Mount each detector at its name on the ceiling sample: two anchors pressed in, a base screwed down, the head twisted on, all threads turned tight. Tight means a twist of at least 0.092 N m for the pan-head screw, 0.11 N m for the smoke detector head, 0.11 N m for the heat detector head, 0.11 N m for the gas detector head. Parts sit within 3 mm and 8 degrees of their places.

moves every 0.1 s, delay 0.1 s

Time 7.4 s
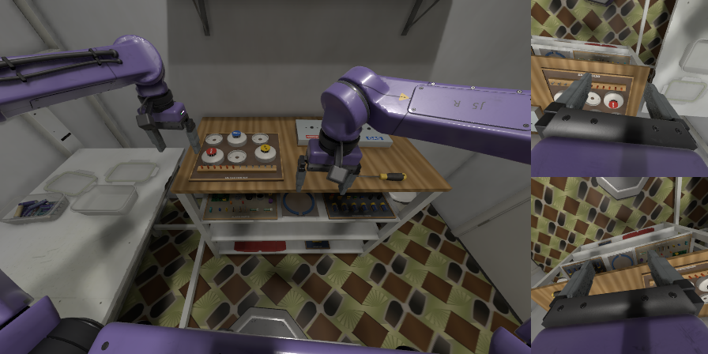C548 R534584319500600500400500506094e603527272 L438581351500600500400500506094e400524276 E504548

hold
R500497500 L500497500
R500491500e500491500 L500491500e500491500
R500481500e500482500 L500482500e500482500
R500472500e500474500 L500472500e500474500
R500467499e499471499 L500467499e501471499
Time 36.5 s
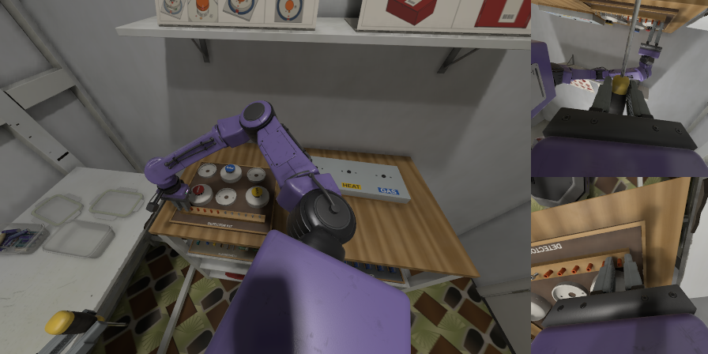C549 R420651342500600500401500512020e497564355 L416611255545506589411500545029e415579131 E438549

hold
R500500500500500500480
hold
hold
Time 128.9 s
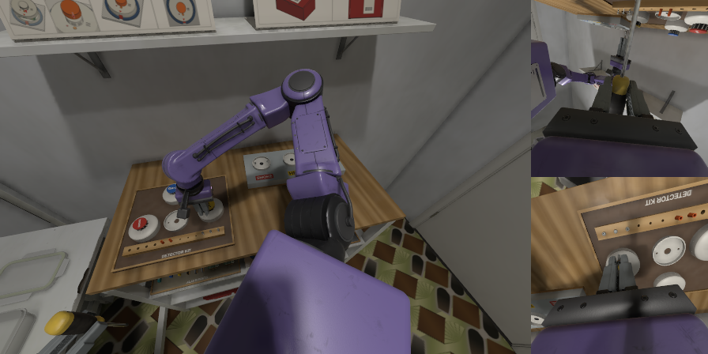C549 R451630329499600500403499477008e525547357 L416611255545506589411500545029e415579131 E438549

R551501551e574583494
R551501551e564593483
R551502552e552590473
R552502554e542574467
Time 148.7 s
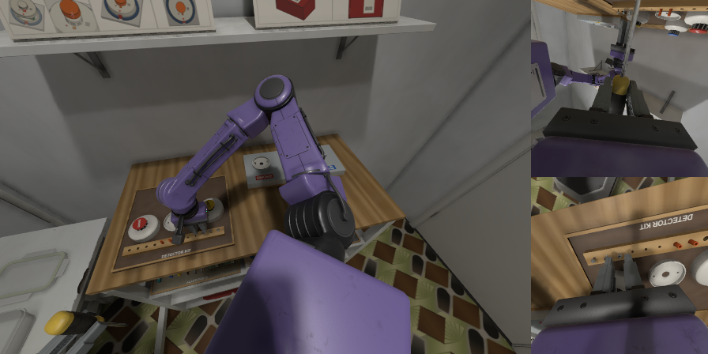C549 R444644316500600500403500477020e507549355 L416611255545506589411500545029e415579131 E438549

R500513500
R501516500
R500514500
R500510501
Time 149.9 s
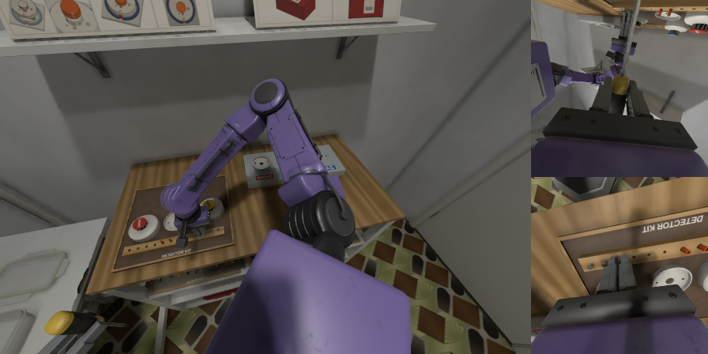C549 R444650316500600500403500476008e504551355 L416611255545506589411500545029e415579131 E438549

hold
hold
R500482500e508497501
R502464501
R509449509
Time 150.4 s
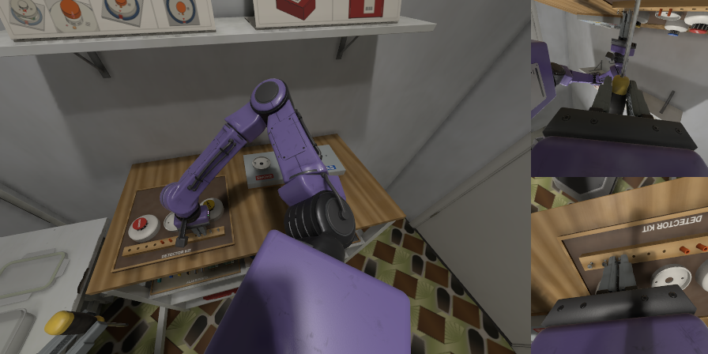C549 R444648316500600500403500476008e505551355 L416611255545506589411500545029e415579131 E438549

R520449519500501500500
R533462532e564506508
R543477541e575526509
R549490547500501499500e579545506
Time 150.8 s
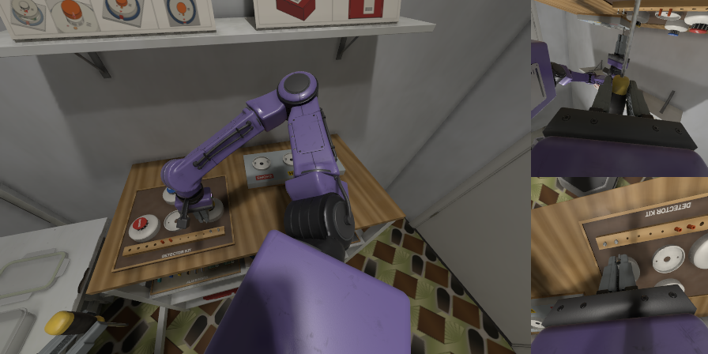C549 R451632323499600500403499476008e520547357 L416611255545506589411500545029e415579131 E438549

R551497549e580564499
R551500549e576583489
R551501547e567594477
R551502548
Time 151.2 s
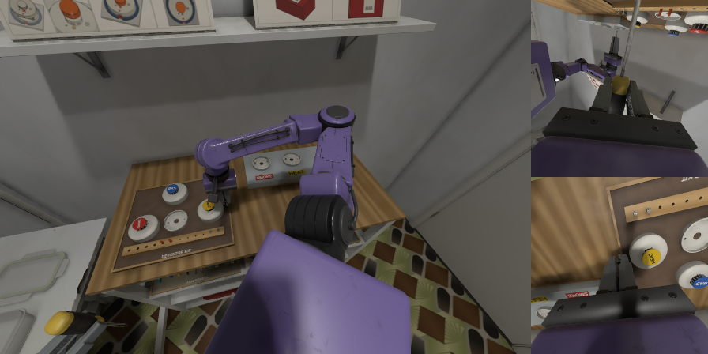C549 R467630339499600499403498477008e547567357 L416611255545506589411500545029e415579130 E438549

R552502549
R553502551501501498500
R553501551e530539464
R553501551e523529468
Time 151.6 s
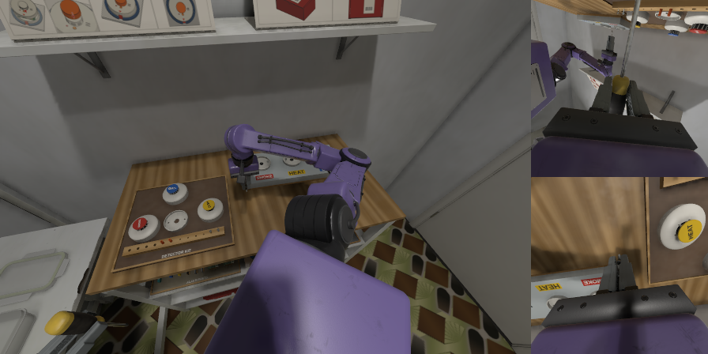C549 R484630356499600499403499477008e564594346 L416611255545506589411500545029e415579131 E438549

R553501550
R553501550501501499500
R553501550500501499500e516501484
R553501550e513496489
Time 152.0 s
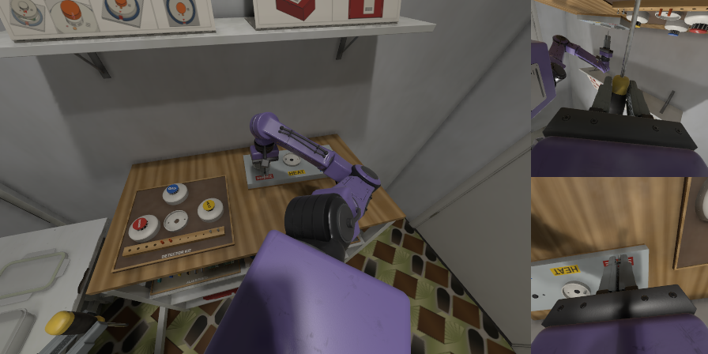C549 R501631372499600500402499478008e571602336 L416611255545506589411500545029e415579131 E438549

R552501550500501499500
R552500550e506495496
R552500550501501499500
R552501550501501499500
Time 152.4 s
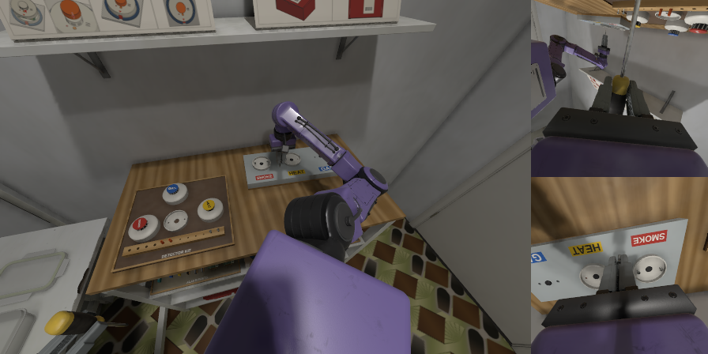C549 R517631389499600499402499479008e574602333 L416611255545506589411500545029e415579131 E438549

R551502549
R547504545501501499500e495496509
R540508539e493498509
R528513526
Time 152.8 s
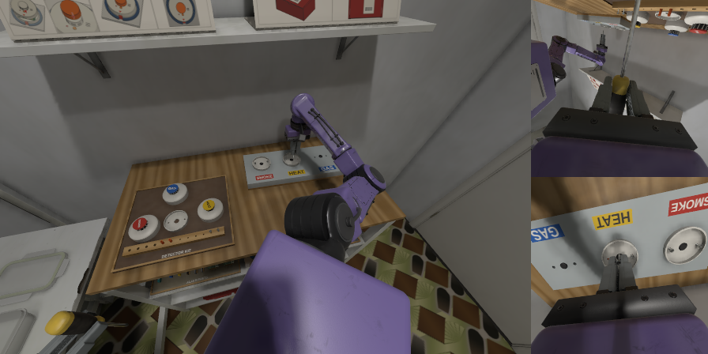C549 R533632405499600499402499480008e573601335 L416611255545506589411500545029e415579131 E438549

R515515514
R505512505
R501507501
hold
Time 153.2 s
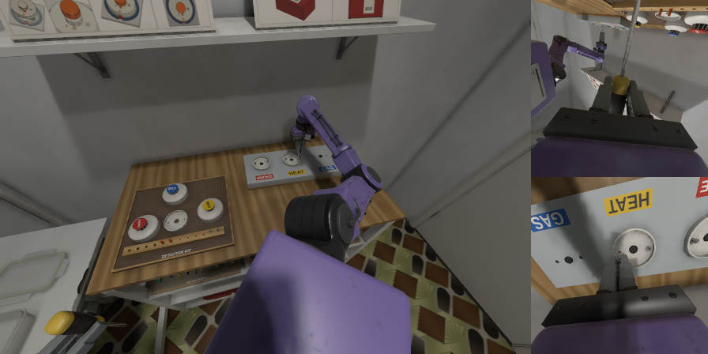C549 R539636410500600500402500480008e572601336 L416611255545506589411500545029e415579130 E438549

hold
hold
R500506500
R500511501
R500513500
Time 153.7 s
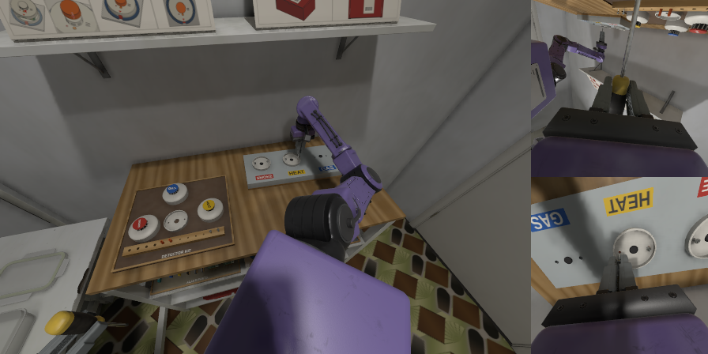C549 R539637410500600500402500480008e572602335 L416611255545506589411500545029e415579131 E438549

R500511500
R500507500
hold
hold
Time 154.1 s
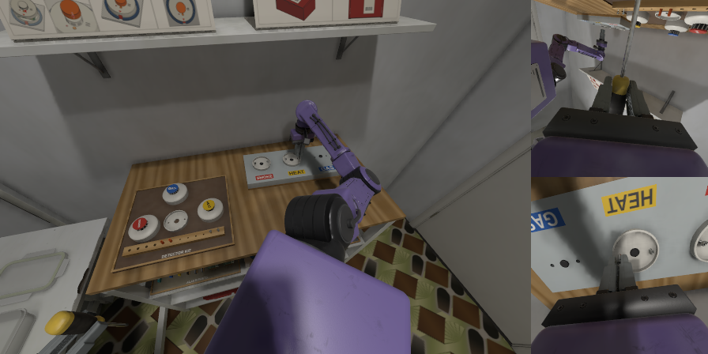C549 R539641410500600500402500480008e571603335 L416611255545506589411500545029e415579131 E438549

hold
R500502500
R501504500
hold
hold
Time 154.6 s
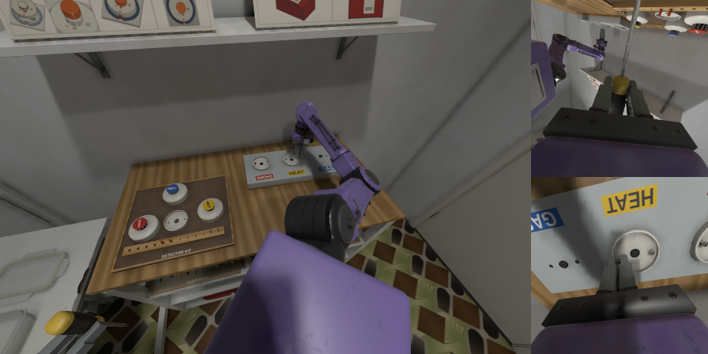C549 R539641410500600500402500480008e571604335 L416611255545506589411500545029e415579131 E438549

R500501500
hold
hold
hold
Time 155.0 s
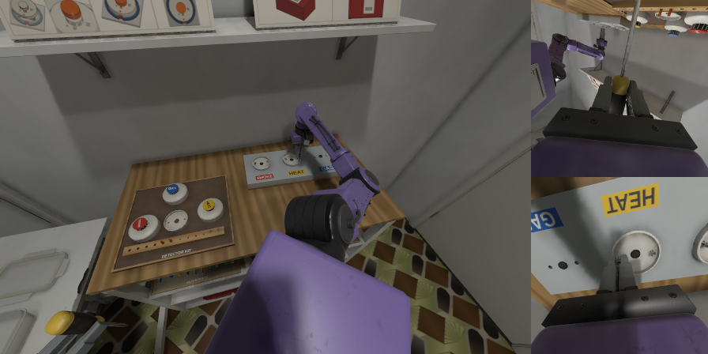C549 R539642410500600500402500480008e571604335 L416611255545506589411500545029e415579131 E438549

R500504500e498505499
R500507500e497507499
R500509500
R500508500
hold
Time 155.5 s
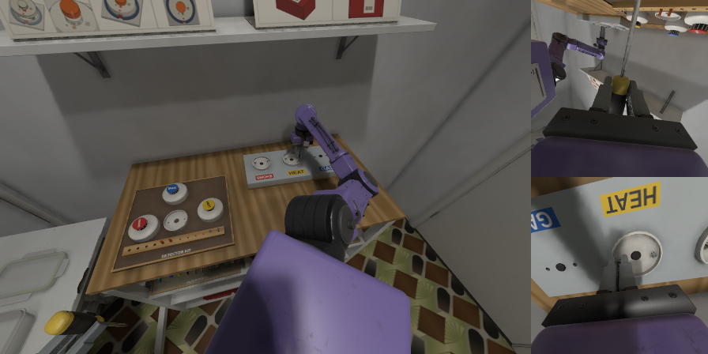C549 R539644410500600500402500480008e570605334 L416611255545506589411500545029e415579131 E438549

hold
hold
R500501500500500500512
hold
hold
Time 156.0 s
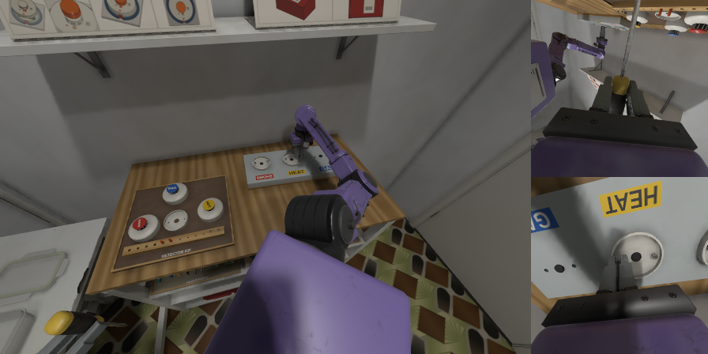C549 R539645410500600500402500480015e570606334 L416611255545506589411500545029e415579131 E438549

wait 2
R500498500
R500495500
R500490500
R498486498
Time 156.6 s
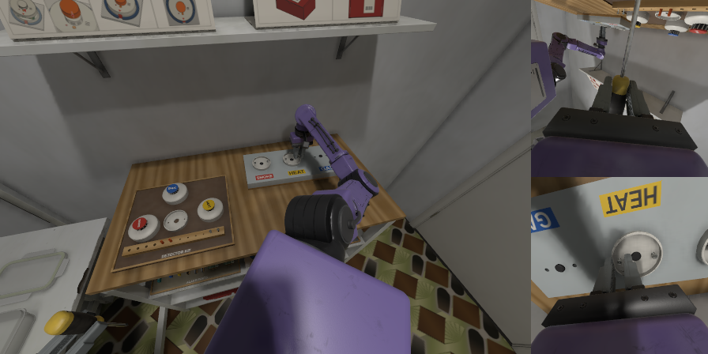C549 R539644410500600500402500480020e571605334 L416611255545506589411500545029e415579130 E438549

R489483490
R476483480e506493498
R461487469e506495496
R450492461e505497496
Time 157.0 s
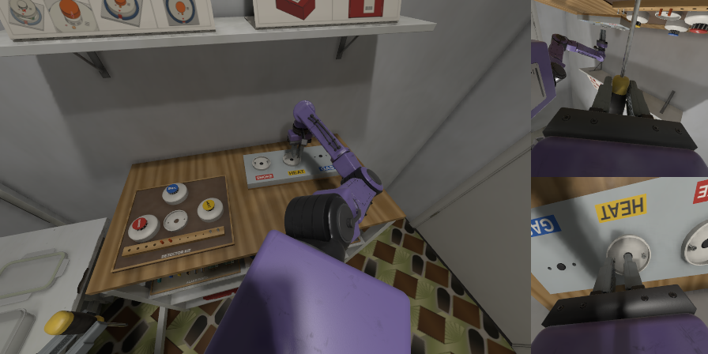C549 R534639406500600500402500480020e572603334 L416611255545506589411500545029e415579130 E438549

R444497457
R442500455
R442500454499499501500e500490507
R442500454e496489511
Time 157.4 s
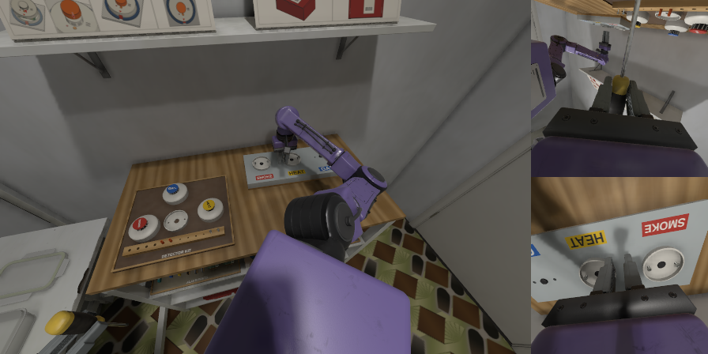C549 R516638393501600501402501480020e574601334 L416611255545506589411500545029e415579131 E438549

R442500454e492488515
R442500454e488484520
R442500454e483479525
R442500454499499500500e478476529
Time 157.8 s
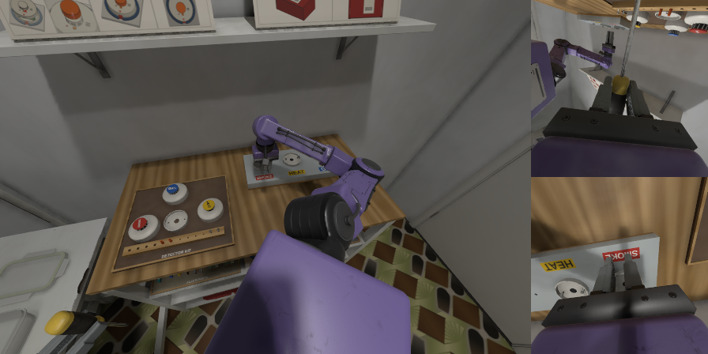C549 R497638377500600500402500479020e572597338 L416611255545506589411500545029e415579131 E438549

R442500454
R442500454500499501500
R442500454
R442500454
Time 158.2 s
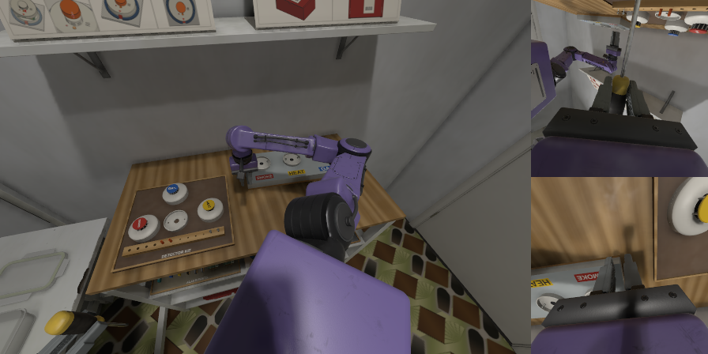C549 R478638362501600500402501478020e563587349 L416611255545506589411500545029e415579130 E438549

R442499455
R442499455499499501500
R442499455
R442500455
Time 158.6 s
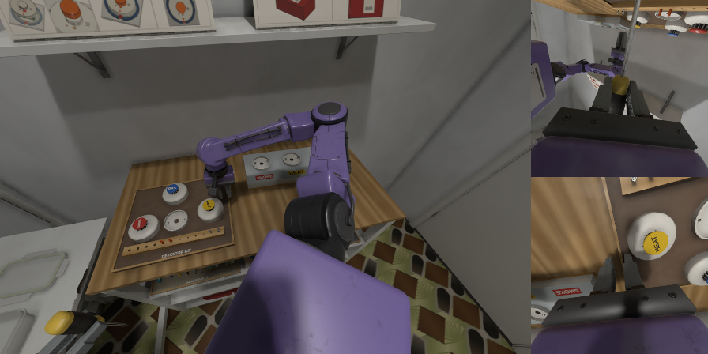C549 R459638347501600500403501478020e543565358 L416611255545506589411500545029e415579131 E438549

R441500454e421464494
R441499454e423475488
R440499454e426483483
R441499454500499501500e429488478
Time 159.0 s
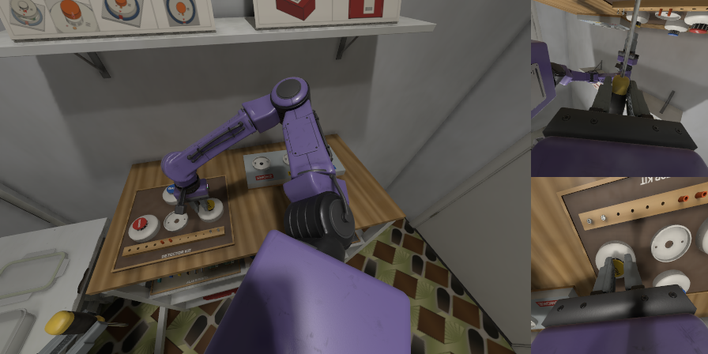C549 R441638331501600500403501477020e516551357 L416611255545506589411500545029e415579131 E438549

R441500454e431493473
R442502454e436498470
R446505457e443504470
R453510463499499502500
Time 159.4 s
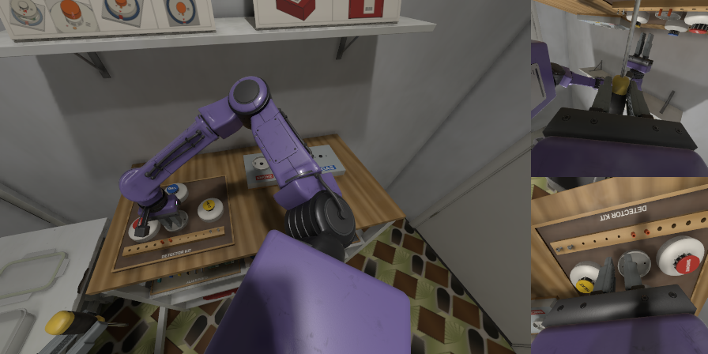C549 R422638316501600501403502477020e493547349 L416611255545506589411500545029e415579131 E438549

R468515475
R482517487
R493513496500500501500
hold
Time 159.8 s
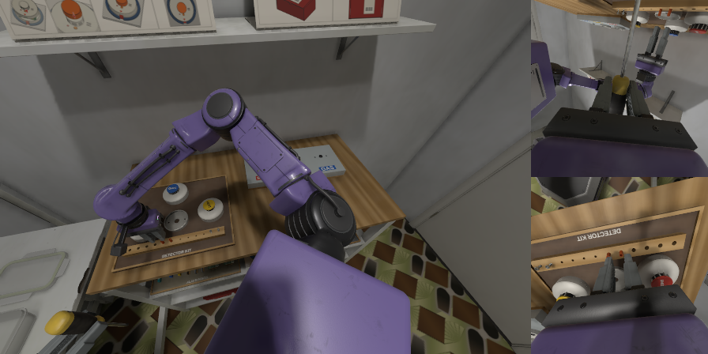C549 R412643308501600500403500476020e480550341 L416611255545506589411500545029e415579131 E438549

R499502500
hold
hold
hold
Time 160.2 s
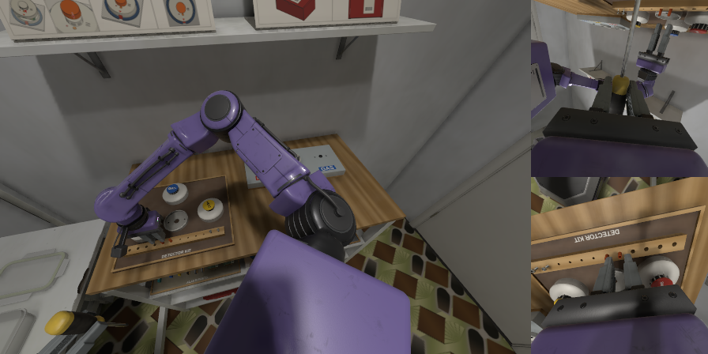C549 R411644308500600500403500476020e478551341 L416611255545506589411500545029e415579131 E438549

R500508500
R500516500
R500521500
R499518500e496511500
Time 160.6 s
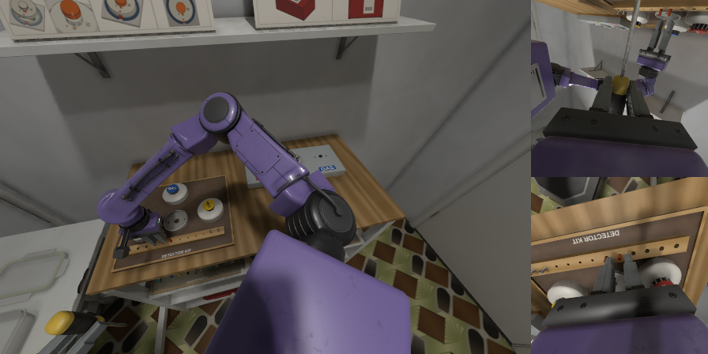C549 R411647308500600500403500476020e478552340 L416611255545506589411500545029e415579131 E438549

R499512500
R500507500
R500503500
hold
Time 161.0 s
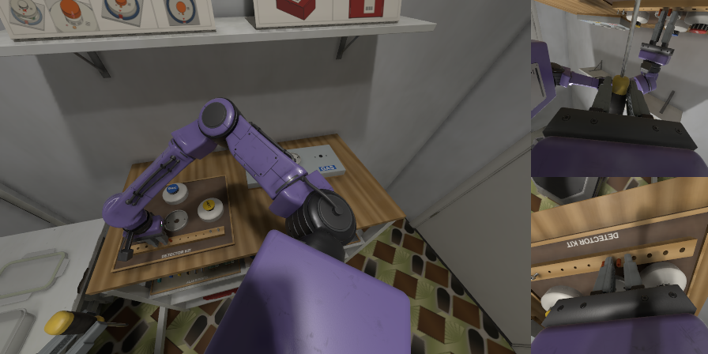C549 R411651308500600500403500476020e477555340 L416611255545506589411500545029e415579131 E438549

hold
R500500500500500500480
hold
hold
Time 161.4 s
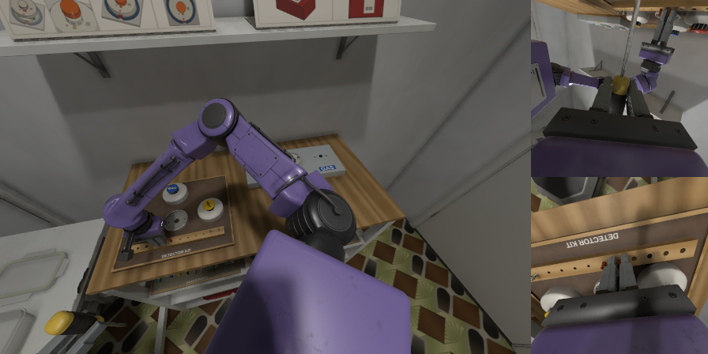C549 R411651308500600500403500476007e476555340 L416611255545506589411500545029e415579131 E438549

hold
R500497500
R501482500
R503465502e512482504
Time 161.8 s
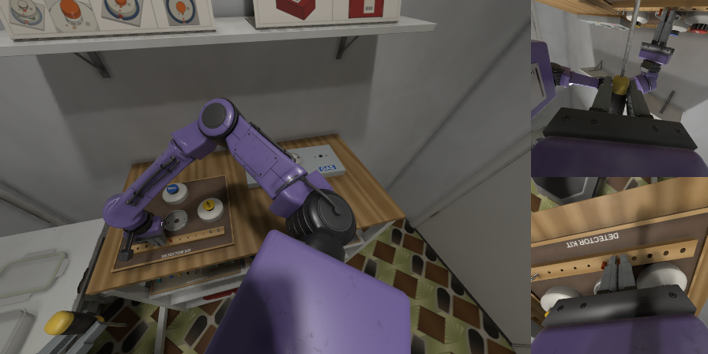C549 R411651308500600500403500476007e476555340 L416611255545506589411500545029e415579131 E438549

R514455509e524476511
R528457519e537477519
R543470529e549483526
R552484537e557491529
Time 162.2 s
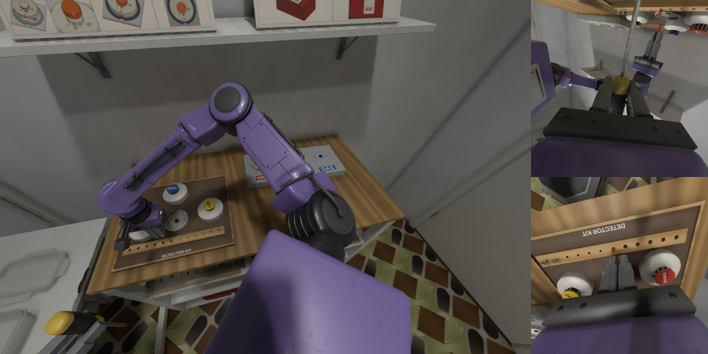C549 R416638311499600500403499476007e483549344 L416611255545506589411500545029e415579131 E438549

R558494541500501499500e562499529
R559499542e567505527
R560500541e570511523
R560501540e573518519
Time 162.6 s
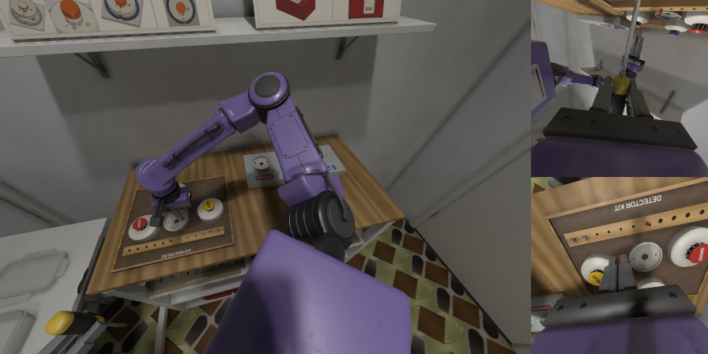C549 R434635325499600500403499477007e503547353 L416611255545506589411500545029e415579130 E438549

R560501540e577525514
R560501541e579535508
R560501541500501499500e579548500
R559501541e580563493
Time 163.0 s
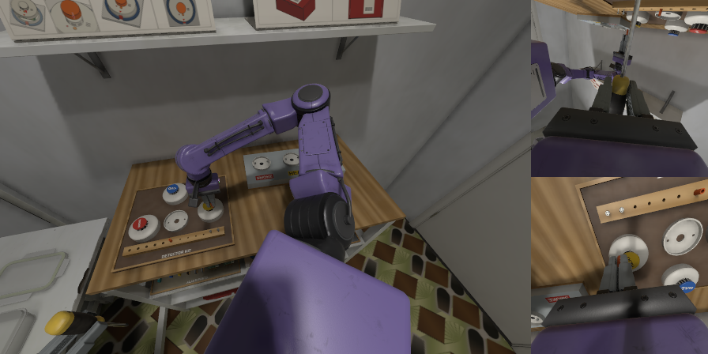C549 R454635339499600500403499477007e529555359 L416611255545506589411500545029e415579131 E438549

R559502539
R559502539
R559502540
R560502541
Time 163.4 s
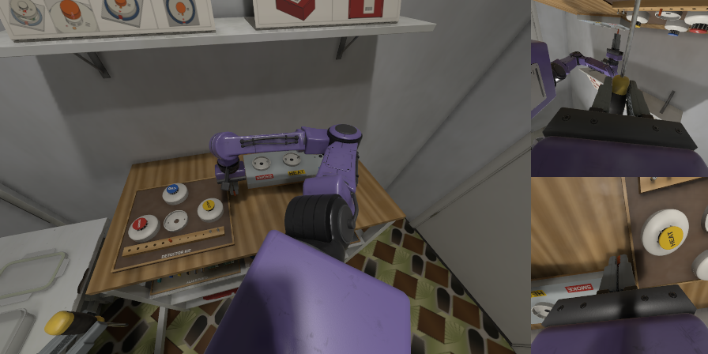C549 R473635352498600499403498478007e555579354 L416611255545506589411500545029e415579130 E438549

R561502542
R561501542501501498500
R561501542e525526465
R561501542e520522468
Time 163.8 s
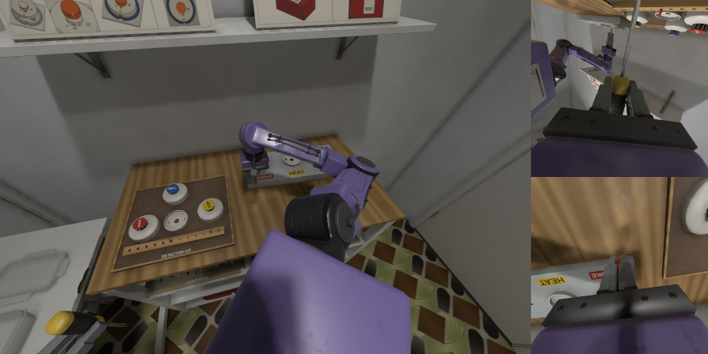C549 R492635366499600499402499478007e569597341 L416611255545506589411500545029e415579131 E438549

R561501542e514520472
R561501541e513510478
R561501541500501499500e512503483
R561501541e512497488
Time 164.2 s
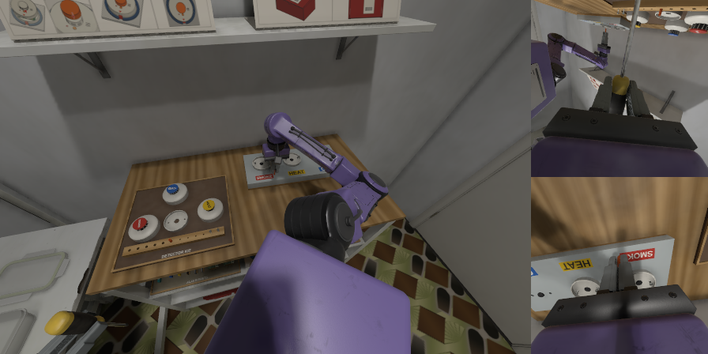C549 R512635380499600500402499478007e575604331 L416611255545506589411500545029e415579131 E438549

R560500541e509495492
R560500541e504498496
R560500542e502496500
R560501542501501499500e500494504
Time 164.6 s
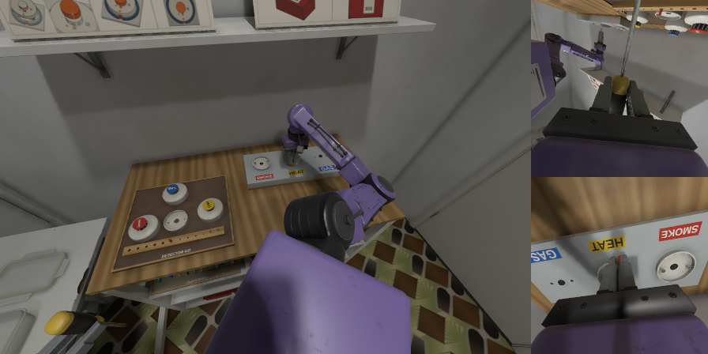C549 R531635393499600499402499479007e578603328 L416611255545506589411500545029e415579131 E438549

R560501542e497495508
R559501541e492498512
R555504537e489501514
R547507532e488501514
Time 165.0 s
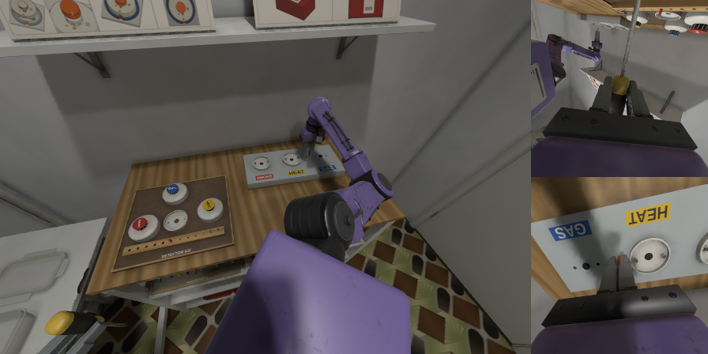C549 R550635407499600499402499480007e577602330 L416611255545506589411500545029e415579131 E438549

R532513521e490503509
R517516512e493505504
R506513504
R502507501
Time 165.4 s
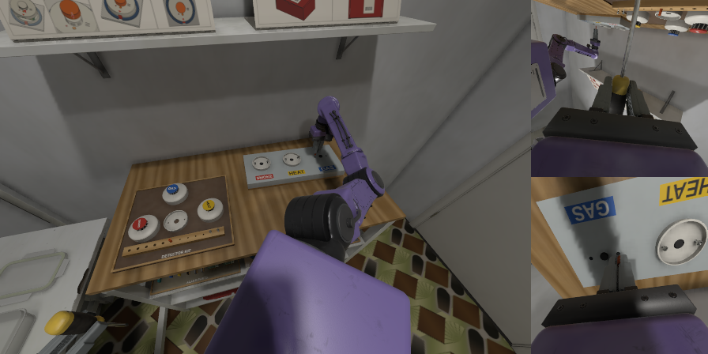C549 R560640414500600500402500480007e573602333 L416611255545506589411500545029e415579130 E438549

hold
hold
R501503500
R501505500
R501508500
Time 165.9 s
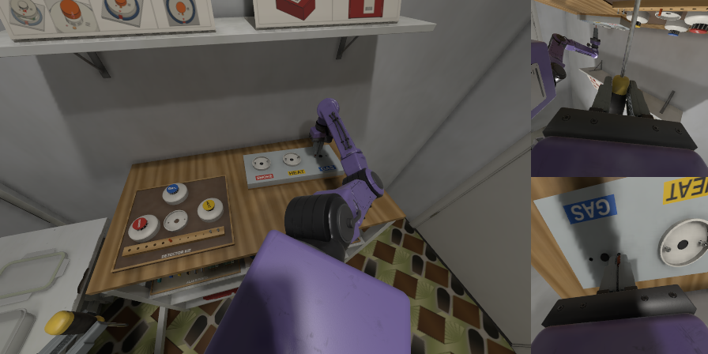C549 R561641415500600500402500480007e573603333 L416611255545506589411500545029e415579131 E438549

R500508500
R500506500
hold
hold
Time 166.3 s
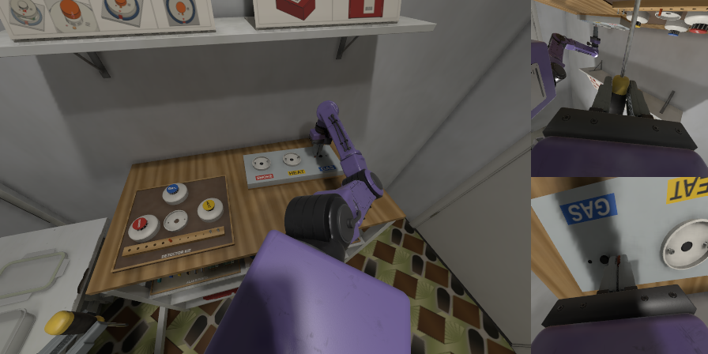C549 R561643415500600500402500480007e573604333 L416611255545506589411500545029e415579131 E438549

hold
R500506499
R500511499
R500512500
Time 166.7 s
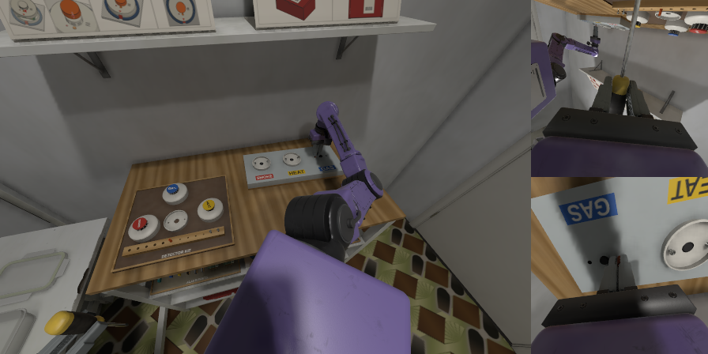C549 R561644414500600500402500480007e573604333 L416611255545506589411500545029e415579131 E438549

R500508500500500500510
R500504500500500500507
hold
hold
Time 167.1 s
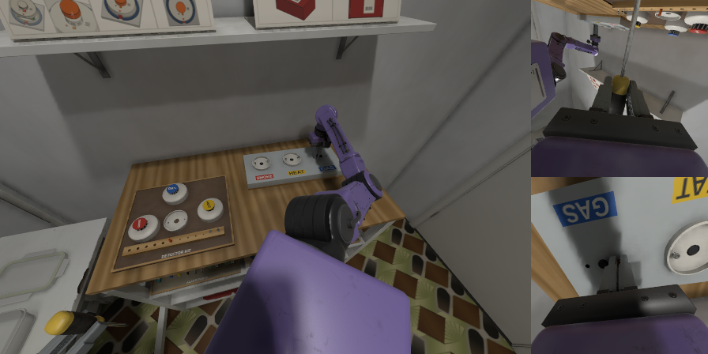C549 R561647414500600500402500480007e573605332 L416611255545506589411500545029e415579130 E438549

hold
hold
R500500500500500500486
hold
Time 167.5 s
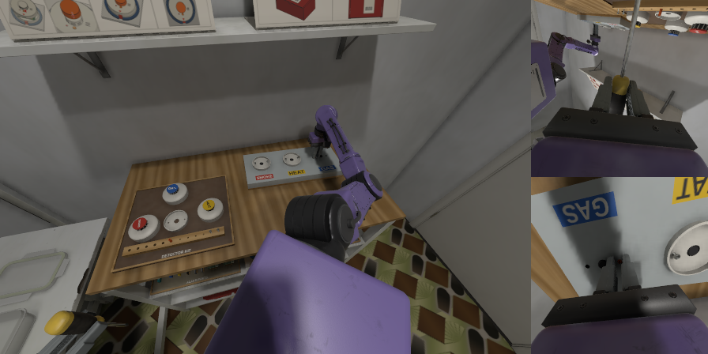C549 R561647414500600500402500480000e573605332 L416611255545506589411500545029e415579131 E438549

hold
R500503500e497504500
R500507500
R500511500
R500513500
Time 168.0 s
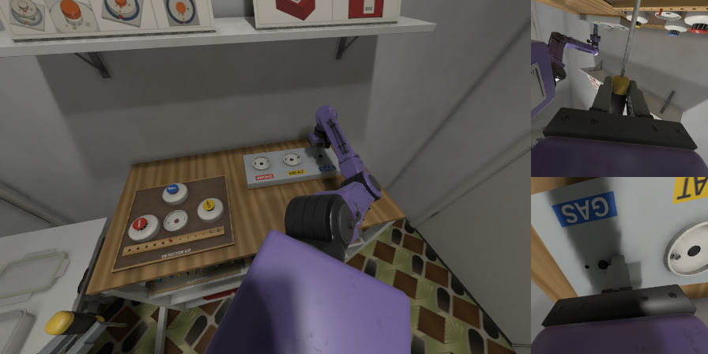C549 R561648415500600500402500480000e572606332 L416611255545506589411500545029e415579131 E438549

R501514500
hold
hold
hold
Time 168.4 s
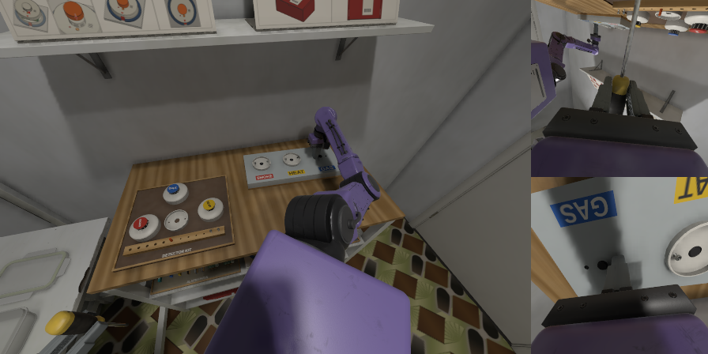C548 R561648416500600501402500480000e572606334 L416611255545505589411500545029e415579132 E438549

R501504500
R500494499
R493483494e505497497
R484472488e507496495
